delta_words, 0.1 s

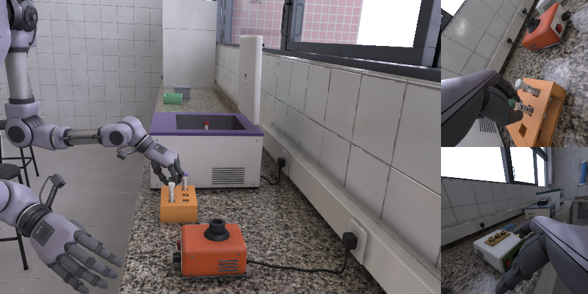R -193 401 581, 76 63 17, 43 -28 -86, 96, tips 15 -12 123, 26 105 124, 5 106 125, -16 106 122, -40 102 103. L -145 465 1103, 25 94 22, -90 15 41, 16, tips 15 -31 125, 22 -62 126, 5 -63 125, -11 -40 66, -27 -37 60. Base. Camera 1391, 1 29 96, 100 -4 0

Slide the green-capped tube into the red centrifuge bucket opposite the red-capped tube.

R right 0 L right 0 close 10t500495500i499507500m500505500r500500499l500500500 B500500500
